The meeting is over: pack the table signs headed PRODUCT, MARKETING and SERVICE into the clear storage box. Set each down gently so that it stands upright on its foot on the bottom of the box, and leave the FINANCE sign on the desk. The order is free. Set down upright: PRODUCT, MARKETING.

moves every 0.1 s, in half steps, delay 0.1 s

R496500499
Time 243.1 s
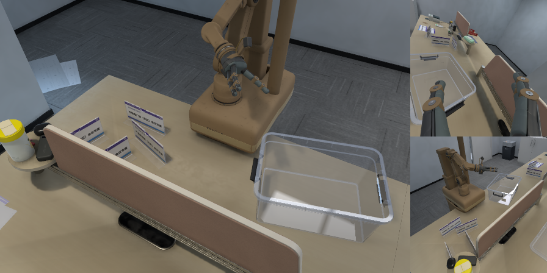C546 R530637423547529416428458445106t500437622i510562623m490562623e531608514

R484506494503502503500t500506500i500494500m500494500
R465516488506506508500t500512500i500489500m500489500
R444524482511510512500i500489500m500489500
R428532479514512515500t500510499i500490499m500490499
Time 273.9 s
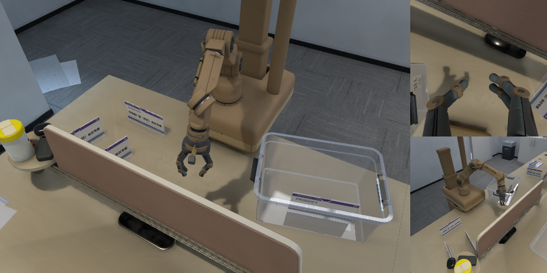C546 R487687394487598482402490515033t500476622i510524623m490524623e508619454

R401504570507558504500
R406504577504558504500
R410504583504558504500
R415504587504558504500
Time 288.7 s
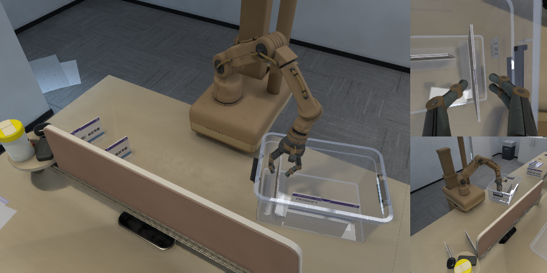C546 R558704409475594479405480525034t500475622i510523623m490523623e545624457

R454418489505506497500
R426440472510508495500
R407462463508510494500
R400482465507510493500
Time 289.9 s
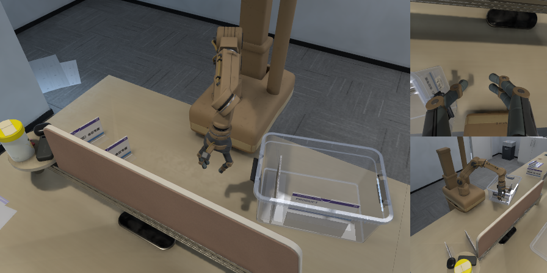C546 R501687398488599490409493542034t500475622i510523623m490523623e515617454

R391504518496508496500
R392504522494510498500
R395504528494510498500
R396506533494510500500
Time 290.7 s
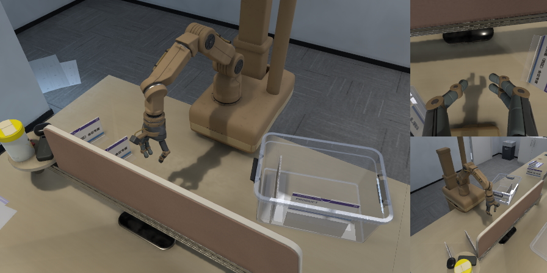C546 R457689410491598482416502554034t500475622i510523623m490523623e494619460

R409512561493510505500
R412514564495510506500
R416514568495512506500
R418518572495512506500
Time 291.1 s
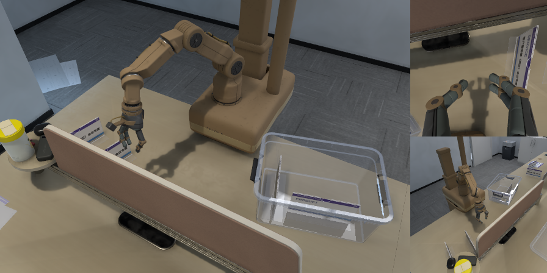C546 R438691423487597478420503560034t500475622i510523623m490523623e486620466

R423524576495510509500
R428530575496510510500
R439538569498510509500
R447546560499510507500
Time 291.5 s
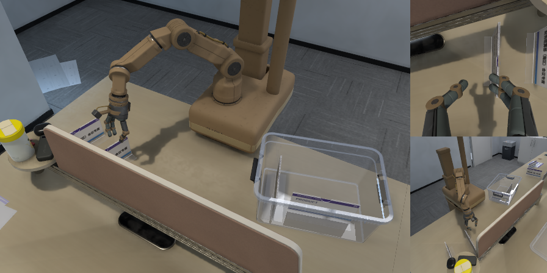C546 R421696439480595475425502566034t500475622i510523623m490523623e478623474

R461548541
R476542521500504503500
R488528508
R496514502
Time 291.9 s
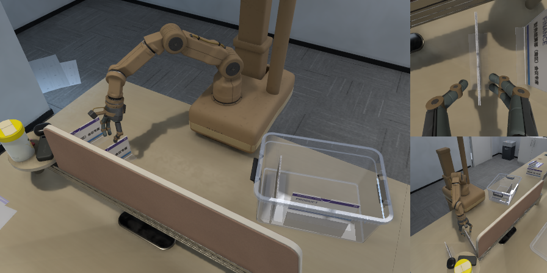C546 R414706446477594475428501569034t500475622i510523623m490523623e473628477

hold
hold
hold
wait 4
R495524493t500504500i500495500m500495500
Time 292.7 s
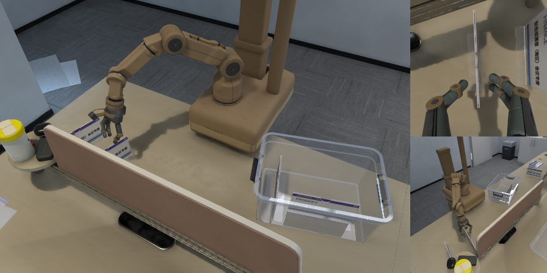C546 R414706446476594475428500569034t500475622i510523623m490523623e472629477

R491546486
R486552485
R488548487t500504500i500495500m500495500
R491538489i500495500m500496500
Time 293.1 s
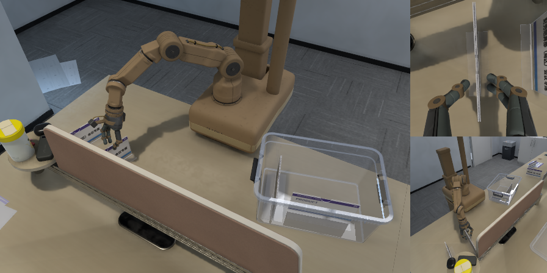C546 R413714444477594476428500569026t500479622i510519623m490519623e469635475

R493524493t500504500m500495500
R496510496t500504500i500495500m500495500
R499502499i500495500m500495500
Rt500504500i500495500m500495500
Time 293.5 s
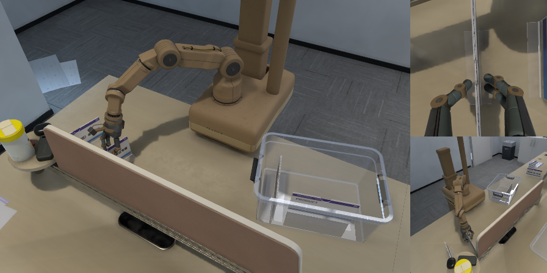C546 R411720443477594475428500569017t500483622i510514623m490514623e467640473

Ri500495500m500495500
Rt500504501i500495500m500495500
Rt500504501i500495500m500495500
Rt500504500i500495500m500495500
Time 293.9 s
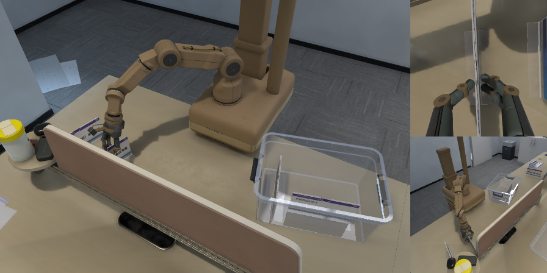C546 R411720443476594475428500569008t500487622i510509623m490509623e467640473

Rt500505500i500495500m500495500
Rt500502499i500499499m500499499
Rt500513493i500491495m500491495
Rt500525485i500482489m500482489
Rt500531478i500476485m500476485
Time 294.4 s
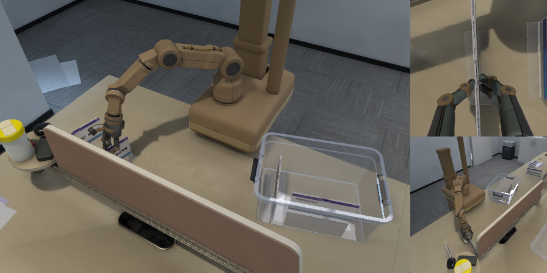C546 R411720443477594475428500569000t500491622i510505623m490505623e467640473

Rt500529479
R501500501i500476485
R506500508t500528480
R514500515
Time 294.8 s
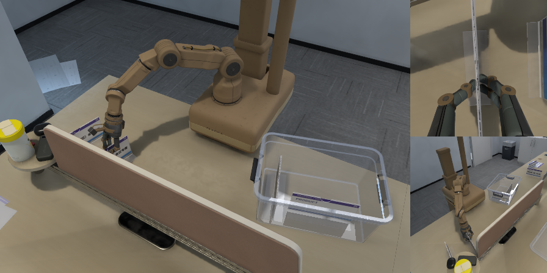C546 R411720443476594475428500569000t500492621i510505622m490505622e467640474

R524500524
R532500533
R536500540
R541500541
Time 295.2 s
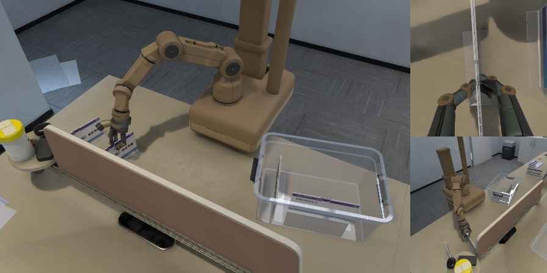C546 R417720449476594475428500569000t500492621i510505622m490505622e469634476

R544500544
R544500547
R544500547
R544502544
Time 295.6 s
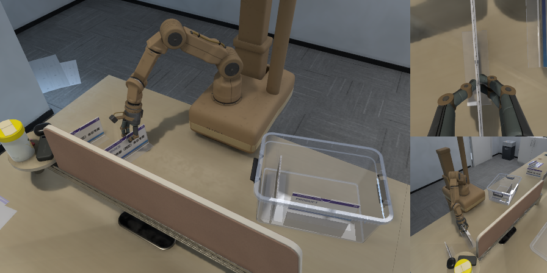C546 R427720459476594475428500569000t500492621i510505622m490505622e472626481

R539502540
R535502536
R530502529
R522502520
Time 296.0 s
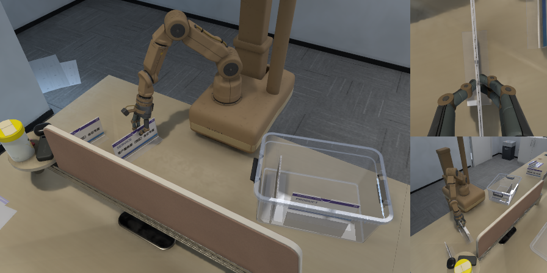C546 R435720468476594475428500569000t500492621i510505622m490505622e475622486

R512502511
hold
R500500500
hold
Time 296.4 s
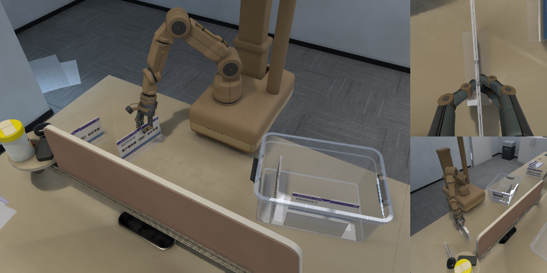C546 R437720470476594475428500569000t500492621i510505622m490505622e476620487

hold
Rt500521487i500481489m500481489
Rt500508496i500493497m500493497
Rt500499500i500501500m500501500
Rt500499500
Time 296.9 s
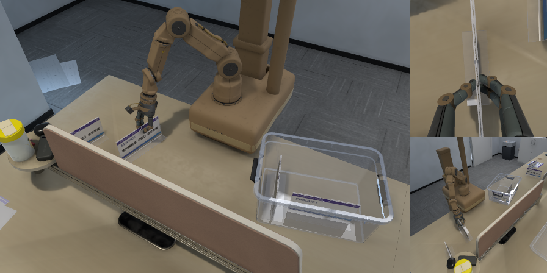C546 R437720470476594475428500569000t500492621i510505622m490505622e476620487

Rt500499500i500502500m500502500
Rt500499500i500502500m500502500
Rt500495500i500507500m500507500
Rt500489500i500511500m500510500
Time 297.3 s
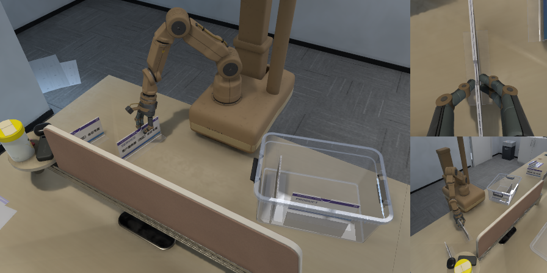C546 R437720470476594475428500569005t500489622i510508623m490508623e476620487

Rt500491500m500509500
Rt500496500
Rm500503500
hold
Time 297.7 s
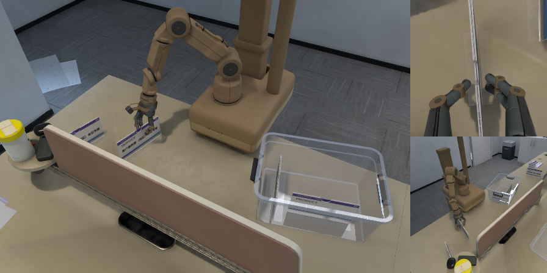C546 R437720470476594475428500569023t500480622i510518623m490518623e476620487

R497502497
R487508488m500501500
R477512477
R480510480
R490504491
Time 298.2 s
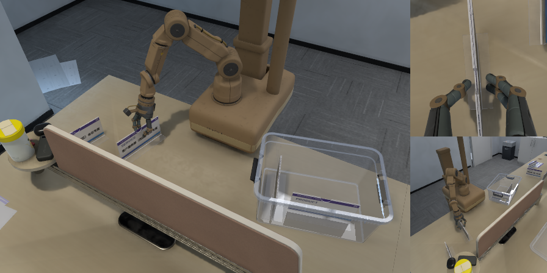C546 R435722467477594475428500569023t500481622i510518623m490519623e475622486

R496502496
hold
hold
hold
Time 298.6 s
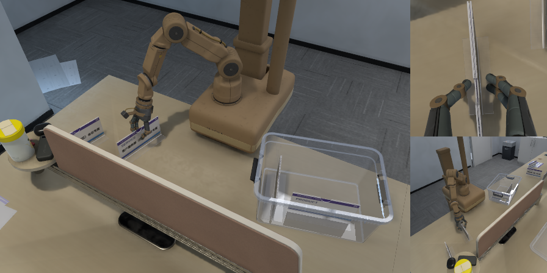C546 R433722466477594475428500569023t500481622i510518623m490519623e474623485

Rt500504500i500496500m500495500
hold
Ri500496500
Rt500504500i500496500m500495500
Rt500504500i500496500m500495500
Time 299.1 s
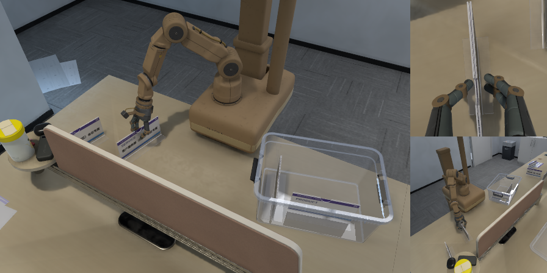C546 R433722466476594475428500569016t500484622i510515623m490515623e474623485

Ri500496500
Rt500504500i500496500m500495500
Rt500504500i500496500m500495500
Ri500496500m500495500
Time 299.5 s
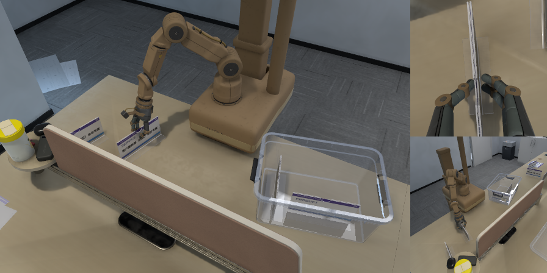C546 R433722466476594475428500569008t500488622i510511623m490510623e474623485

Rt500504500i500495500m500495500
Rt500499500i500495500m500500499
Ri500495500m500500499
Rt500512494i500492496m500490495
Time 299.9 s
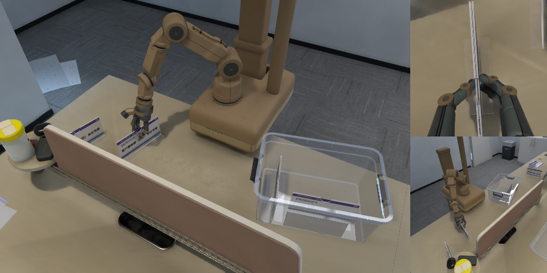C546 R433722466476594475428500569002t500490622i510507623m490507624e474623485

Rt500525486i500484491m500480491
Rt500532477i500478485m500475485
Rt500530479
R500494500i500478486
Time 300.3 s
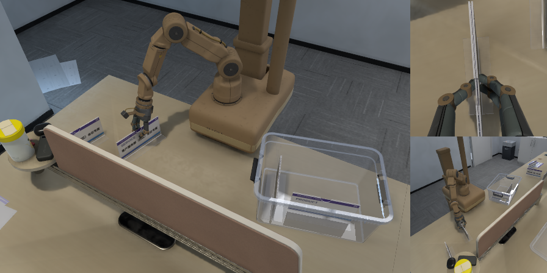C546 R433722466476594475428500569000t500492621i510505623m490505623e474623485

R500484500
R499468499m500475485
R497448497500500503500
R500440494
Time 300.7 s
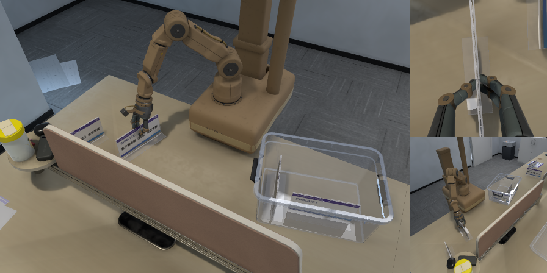C546 R433719466476594475428500569000t500492621i510505622m490505622e476621485

R502444491501498501500
R501458493
R500476494501498499500
R500490497
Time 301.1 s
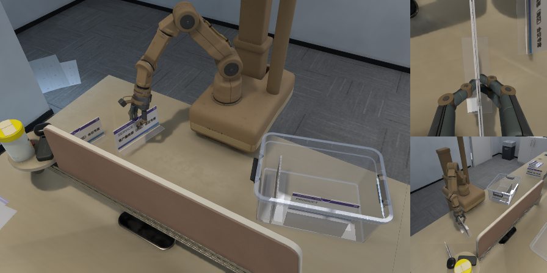C546 R434707465475594476427498569000t500492621i510505622m490505622e483614486

R499496499500498500500
hold
hold
hold
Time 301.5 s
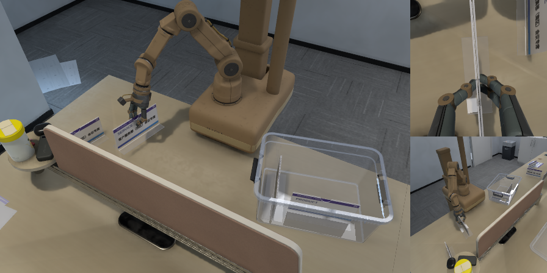C546 R434705464476594476426498568000t500492621i510505622m490505622e484614486

R501478487500496500500
R504456471501492501500
R511442454501486501500
R517438438501478501500
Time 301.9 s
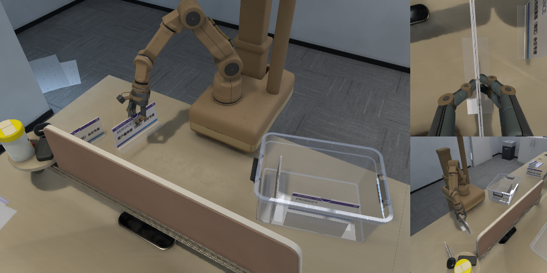C546 R435699460476594476424497564000t500492621i510505622m490505623e487612485

R522440424501472501500
R527446415500470500500
R537454410499468501500
R544462408499466501500
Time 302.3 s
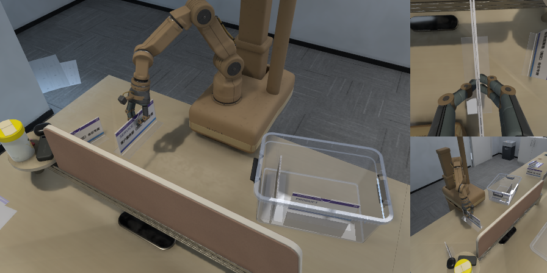C546 R441686443480594473412495548000t500492621i510505622m490505623e493609482

R553468410499466499500
R558474413499466499500
R564478415499464499500
R569482419499464499500
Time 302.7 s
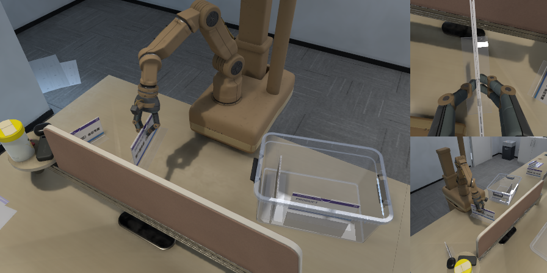C546 R453680424487594469403494524000t500492621i510505622m490505623e497609476

R573486423499466499500
R578488427499466499500
R584490432499466499500
R588490439497466497500
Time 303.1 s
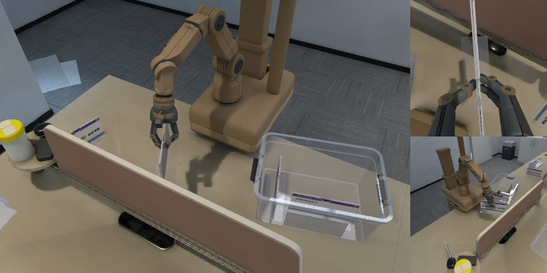C546 R470677408495594467400494499000t500492621i510505622m490505623e501610470

R592494445497466497500
R593496449499466499500
R598496456499466499500
R601496461499466499500
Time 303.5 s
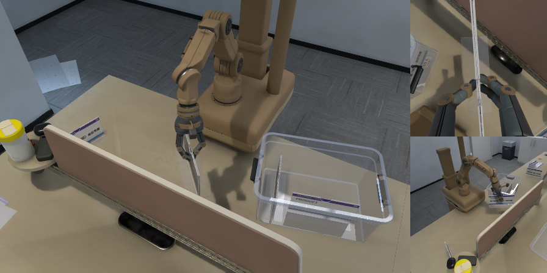C546 R491675396503594466404494474000t500492621i510505622m490505623e506611465

R601498467500466497500
R603500471500466497500
R605500478500468497500t500528481m500474484
R608500486498468496500
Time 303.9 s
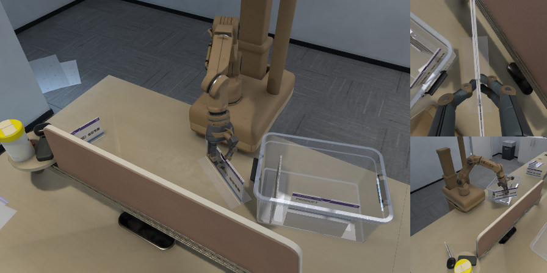C546 R514675390511594468413494452000t500492621i510505622m490505623e512613461

R607500493498468496500
R606500500499468499500
R607500506499468499500
R607500512500468497500
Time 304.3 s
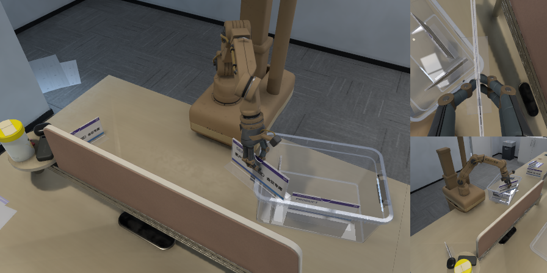C546 R537675389518594471426494433000t500492621i510505622m490505623e520614458

R607500517500468497500
R605500523501468499500
R602500529501470499500
R603502535500470497500
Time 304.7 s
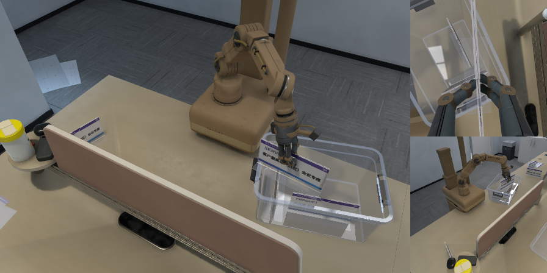C546 R561675393524594477444494418000t500492621i510505622m490505623e529617457

R600500541500468497500
R595500547500468497500
R588500548500472497500
R579500546501474499500
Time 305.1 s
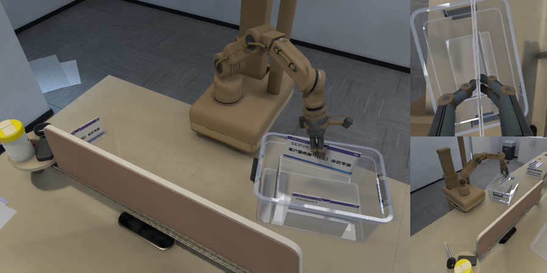C546 R583675402529594482463494407000t500492621i510505622m490505623e537619458

R561500540503480497500
R543500530503484497500
R524500518501490499500
R510500509
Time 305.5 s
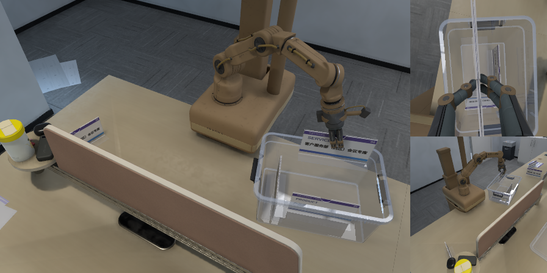C546 R595675410531594487476495403000t500492621i510505622m490505623e543621460

hold
hold
R497500500
hold
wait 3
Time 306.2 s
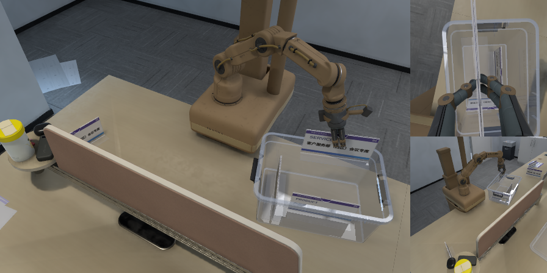C546 R596675411532594487477495403000t500492621i510505622m490505623e544621460

R494498500m500474483
hold
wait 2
R497520500
R497542500
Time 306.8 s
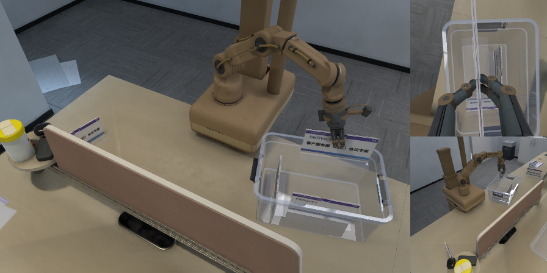C546 R596675411532594487477495403000t500492621i510505622m490505623e544621460

R497564500499500501500
R497578500
R497584500
R496586499500502500500
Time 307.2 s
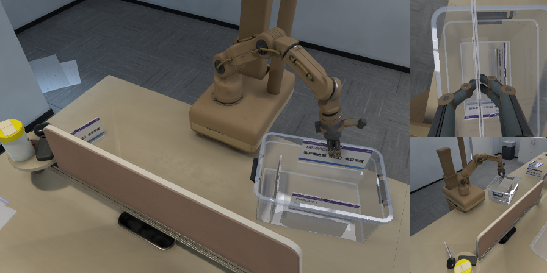C546 R596688411531594487477494403000t500492621i510505622m490505623e545623459

R496586499
R497582500
R497574500499500501500
R497562500
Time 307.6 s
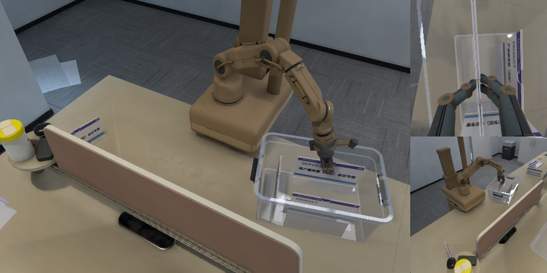C546 R596707411531594487476494403000t500492621i510505622m490505623e548629455

R497548500
R497534500
R497522500
R497514500
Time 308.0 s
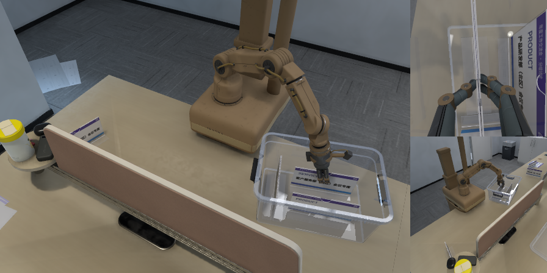C546 R596719411530594486476494403000t500492621i510505622m490505623e550635453

R497508500
R497504500
hold
Rt500528482m500473482
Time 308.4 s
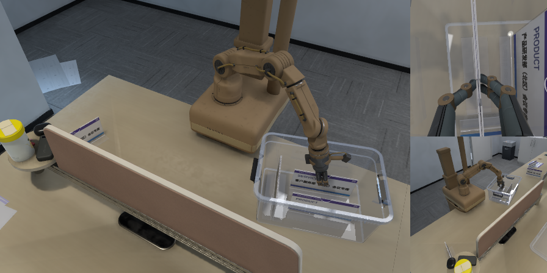C546 R596722411530594486476494403000t500492621i510505622m490505623e551637452

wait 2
R497500500t500515492i500488494m500485492
Rt500501500i500499500m500500501
Rt500499500i500501500m500501500
Rt500499500i500501500m500502500
Rt500499499i500502499m500502499
Rt500498499i500502499m500502499
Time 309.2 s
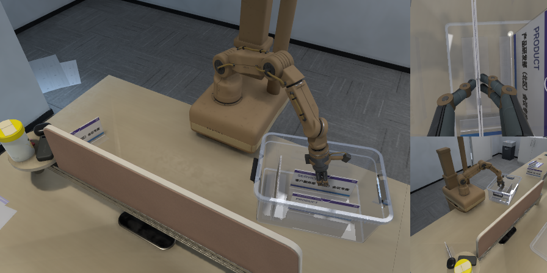C546 R596722411530594486476494403003t500490622i510507623m490507623e551637452

Rt500491500i500511500m500510500
Rt500484500i500516500m500515500
Rt500488501i500514501m500514501
hold
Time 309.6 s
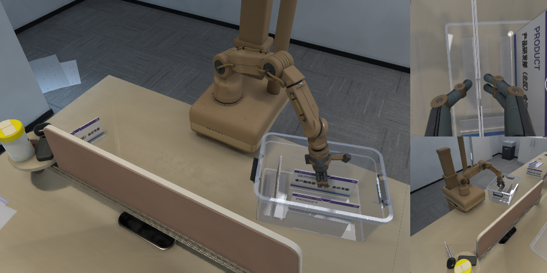C546 R596722411530594486476494403024t500479622i510518623m490517623e551637452

hold
Rm500502500
R496486502
R492462501
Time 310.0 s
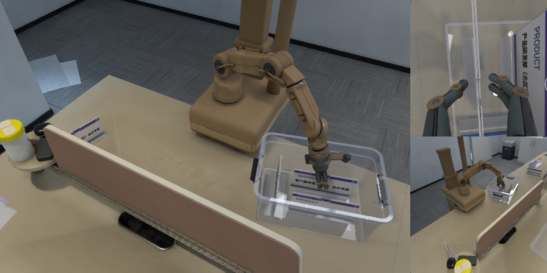C546 R596721411530594486476494403033t500475622i510523623m490523623e551637452

R487438502
R485420505
R482408505
R480400504
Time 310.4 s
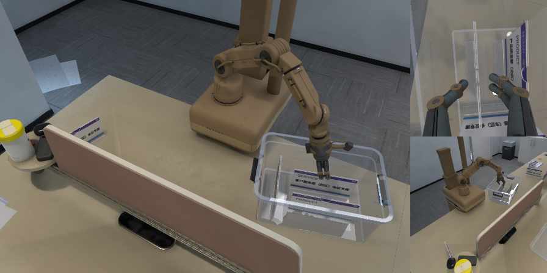C546 R594707411530594486476493403034t500475622i510523623m490523623e547629455

R471402506
R453410511
R437426514
R429446517
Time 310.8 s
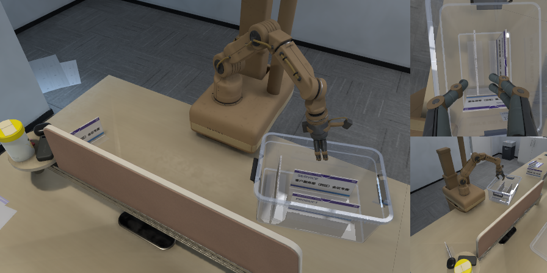C546 R586686413530594486476493403034t500475622i510523623m490523623e540617462

R436464515
R450478512
R468490506
hold
